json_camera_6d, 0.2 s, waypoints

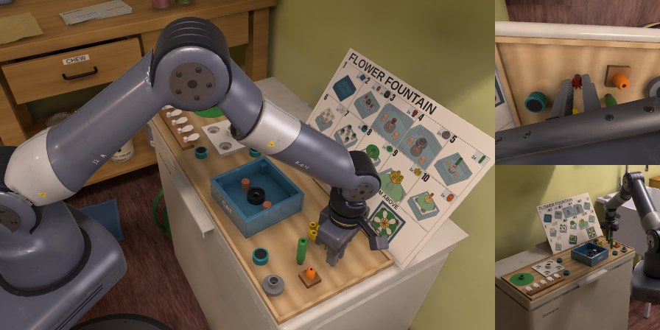R 180 186 848, -1 75 66, -68 48 -55, 16. Base. Camera 746, 0 -75 -67
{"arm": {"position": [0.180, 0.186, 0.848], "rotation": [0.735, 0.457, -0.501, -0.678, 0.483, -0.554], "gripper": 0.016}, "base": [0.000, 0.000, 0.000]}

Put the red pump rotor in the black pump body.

{"arm": {"position": [0.171, 0.156, 0.836], "rotation": [0.735, 0.455, -0.503, -0.678, 0.485, -0.552], "gripper": 0.012}, "base": [0.000, 0.000, 0.000]}
